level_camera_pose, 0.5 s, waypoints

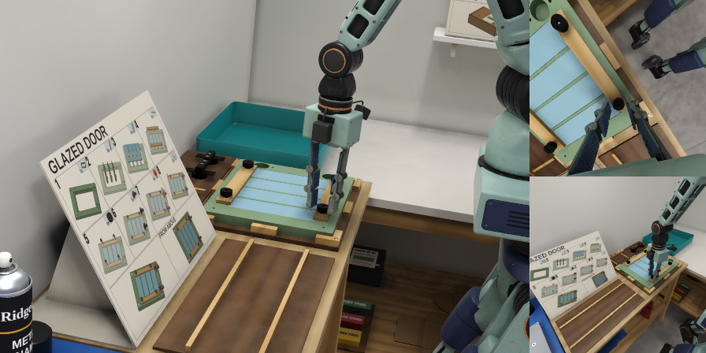R 171 627 1562, 0 100 0, 84 0 -54, 34. Base. Camera 1534, 3 35 93, 100 -9 0
R543657641500600500584500446034 B500500500

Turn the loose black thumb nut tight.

R543657640500600500581500558034 B501500500
